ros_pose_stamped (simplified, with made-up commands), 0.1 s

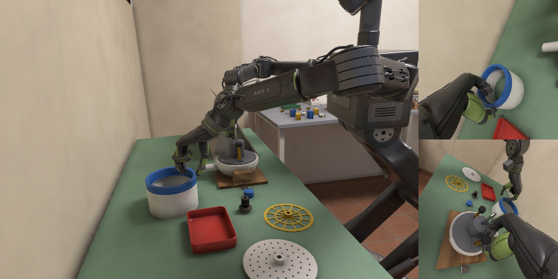R 496 22 146, 0 2 -100, 32 95 2, 17, tips 15 30 124, 23 62 125, 6 61 125, -10 43 56, -22 42 51. L 626 292 127, 16 19 -97, -91 40 -7, 34, tips 15 -22 124, 24 -71 125, 7 -72 125, -10 -40 66, -21 -39 60. Base. Camera 519 1033 457, 6 -95 -31, -100 -4 -7
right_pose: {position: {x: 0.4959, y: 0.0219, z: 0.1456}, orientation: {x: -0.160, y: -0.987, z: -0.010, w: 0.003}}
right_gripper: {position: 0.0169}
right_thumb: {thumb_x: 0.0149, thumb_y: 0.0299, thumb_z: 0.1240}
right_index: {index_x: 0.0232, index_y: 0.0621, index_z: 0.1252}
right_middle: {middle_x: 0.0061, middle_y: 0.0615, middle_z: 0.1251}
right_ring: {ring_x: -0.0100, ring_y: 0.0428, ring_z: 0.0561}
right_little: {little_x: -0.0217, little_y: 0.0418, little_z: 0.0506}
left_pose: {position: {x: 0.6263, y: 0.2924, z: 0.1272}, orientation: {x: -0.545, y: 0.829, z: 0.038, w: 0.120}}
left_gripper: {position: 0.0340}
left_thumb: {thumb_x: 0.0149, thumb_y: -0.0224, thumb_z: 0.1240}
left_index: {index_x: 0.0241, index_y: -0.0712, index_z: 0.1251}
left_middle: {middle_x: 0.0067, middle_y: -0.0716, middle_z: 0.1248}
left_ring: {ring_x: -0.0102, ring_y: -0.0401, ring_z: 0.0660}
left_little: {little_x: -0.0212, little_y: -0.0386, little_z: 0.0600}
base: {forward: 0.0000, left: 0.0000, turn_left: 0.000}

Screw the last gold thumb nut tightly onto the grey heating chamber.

right_pose: {position: {x: 0.4962, y: 0.0220, z: 0.1421}, orientation: {x: -0.160, y: -0.987, z: -0.009, w: 0.004}}
right_gripper: {position: 0.0020}
right_thumb: {thumb_x: 0.0175, thumb_y: 0.0509, thumb_z: 0.1170}
right_index: {index_x: 0.0215, index_y: 0.0505, index_z: 0.1213}
right_middle: {middle_x: 0.0056, middle_y: 0.0523, middle_z: 0.1210}
right_ring: {ring_x: -0.0102, ring_y: 0.0431, ring_z: 0.0561}
right_little: {little_x: -0.0210, little_y: 0.0410, little_z: 0.0512}
left_pose: {position: {x: 0.6260, y: 0.2921, z: 0.1273}, orientation: {x: -0.545, y: 0.829, z: 0.038, w: 0.119}}
left_gripper: {position: 0.0339}
left_thumb: {thumb_x: 0.0156, thumb_y: -0.0226, thumb_z: 0.1240}
left_index: {index_x: 0.0241, index_y: -0.0721, index_z: 0.1252}
left_middle: {middle_x: 0.0063, middle_y: -0.0723, middle_z: 0.1250}
left_ring: {ring_x: -0.0103, ring_y: -0.0401, ring_z: 0.0660}
left_little: {little_x: -0.0208, little_y: -0.0386, little_z: 0.0600}
base: {forward: -0.0001, left: 0.0000, turn_left: 0.000}
